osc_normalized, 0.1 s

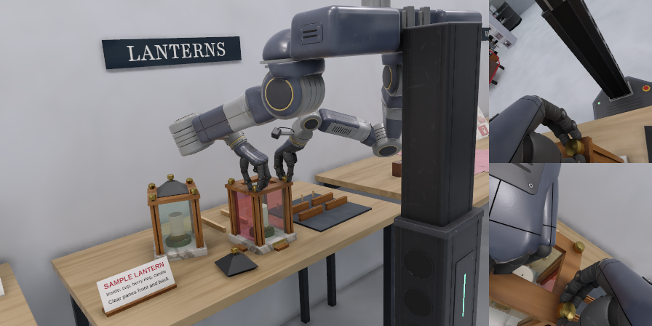R 438 -87 226, 0 0 -100, 99 -14 0, 17, tips 14 31 125, 24 62 125, 6 63 125, -10 43 56, -22 42 51. L 441 44 225, 0 0 -100, 93 36 0, 16, tips 16 -31 125, 24 -62 125, 5 -63 125, -10 -43 56, -22 -42 51. Base. Camera -504 792 591, 78 -59 -23, -62 -78 -8

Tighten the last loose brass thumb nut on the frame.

[0.000, 0.000, 0.000, 0.000, 0.002, 0.008, 0.97, 0.000, -0.024, 0.011, 0.001, 0.010, 0.004, 0.001, 0.015, 0.006, 0.000, 0.000, 0.000, 0.000, 0.000, 0.000, 0.002, 0.003, 0.000, -0.001, 0.001, 0.007, 0.98, 0.001, 0.025, 0.010, 0.000, -0.012, 0.006, 0.000, -0.012, 0.008, 0.000, 0.000, 0.000, 0.000, 0.000, 0.000, 0.000, 0.000, 0.000]
